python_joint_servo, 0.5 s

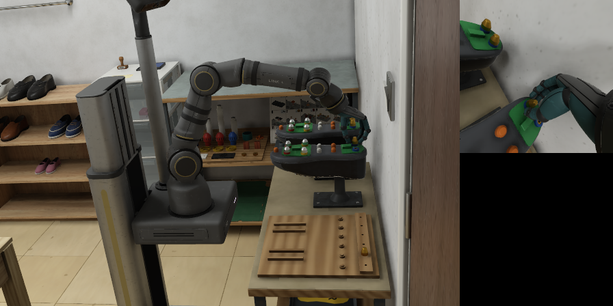R joints -19 16 -22 86 23 46 -30, 564 53 193, -1 -1 -100, 95 32 -2, 21, tips 13 23 104, 20 56 105, 5 56 105. Torso joints 404. Base. Camera 515 -1448 790, -19 90 -38, 98 17 -11
arm.servo_j([-0.333, 0.275, -0.379, 1.508, 0.400, 0.805, -0.526])
arm.gripper.move(0.021)
arm.move_thumb(0.013, 0.023, 0.104)
arm.move_index(0.020, 0.056, 0.105)
arm.move_middle(0.005, 0.056, 0.105)
torso.move(0.404)
base.move(0.000, 0.000, 0.000)

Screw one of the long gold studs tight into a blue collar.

arm.servo_j([0.035, 0.633, -0.132, 0.967, 0.719, 1.475, -1.487])
arm.gripper.move(0.009)
arm.move_thumb(0.013, 0.025, 0.105)
arm.move_index(0.020, 0.048, 0.105)
arm.move_middle(0.005, 0.047, 0.106)
